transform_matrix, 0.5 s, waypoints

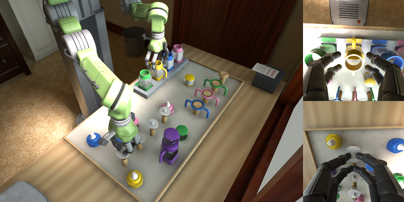R 556 -365 106, 0 0 -100, -100 -1 0, 9, tips 18 -12 146, 18 13 146, -18 5 146, -18 -6 146. L 357 73 116, 0 0 -100, -2 100 0, 62, tips 19 39 146, 18 -39 146, -18 -39 146, -18 39 146. Base. Camera 883 -626 760, -43 54 -72, 78 62 0
right matrix: 0.010 -1.000 -0.001 0.556 -1.000 -0.010 0.002 -0.365 -0.002 0.001 -1.000 0.106; gripper: 0.009; thumb: 0.018 -0.012 0.146; index: 0.018 0.013 0.146; middle: -0.018 0.005 0.146; ring: -0.018 -0.006 0.146
left matrix: -1.000 -0.025 -0.004 0.357 -0.025 1.000 -0.004 0.073 0.004 -0.004 -1.000 0.116; gripper: 0.062; thumb: 0.019 0.039 0.146; index: 0.018 -0.039 0.146; middle: -0.018 -0.039 0.146; ring: -0.018 0.039 0.146
base: 0.000 0.000 0.000

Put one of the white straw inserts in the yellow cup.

right matrix: 0.010 -1.000 -0.002 0.556 -1.000 -0.010 0.002 -0.365 -0.002 0.001 -1.000 0.150; gripper: 0.000; thumb: 0.018 -0.003 0.143; index: 0.018 -0.001 0.140; middle: -0.018 -0.007 0.140; ring: -0.018 0.004 0.141
left matrix: -1.000 -0.025 -0.003 0.357 -0.025 1.000 -0.004 0.074 0.004 -0.004 -1.000 0.124; thumb: 0.019 0.038 0.146; middle: -0.018 -0.038 0.146
